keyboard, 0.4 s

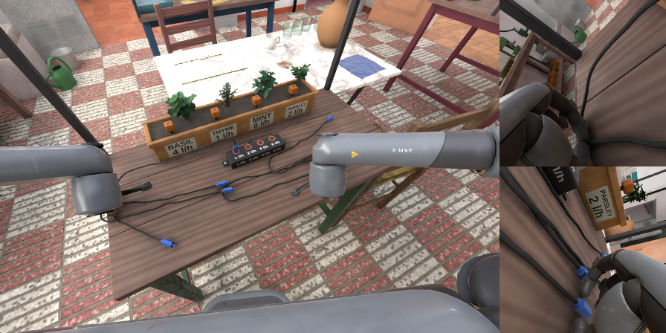R 250 525 383, 53 83 17, -6 -17 98, 13, tips 17 26 107, 26 67 109, 6 44 75, -13 40 67. L -391 529 256, -23 97 -11, 68 7 -73, 0, tips 18 -36 107, 24 -49 108, 6 -45 63, -14 -43 56. Base. Camera 1331, 0 80 60, 100 0 0

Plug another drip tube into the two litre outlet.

R> f4 s1 x7 thumb 0 6 0 index -1 -7 0 L> thumb -1 4 2 index 1 -4 2 middle 0 0 1 ring 0 1 2
